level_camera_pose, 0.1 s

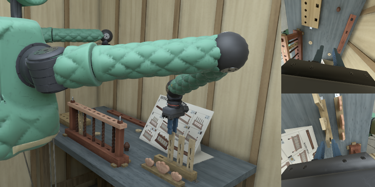R 172 473 1288, 0 100 0, -74 0 -67, 23. L -225 273 1927, 0 100 0, 74 0 67, 30. Base. Camera 666, 1 22 97, 100 -5 0
R543618572500600500426500433023 L444568732500600500574500567030 B500500500

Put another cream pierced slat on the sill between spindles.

R543618572500600500425500433000
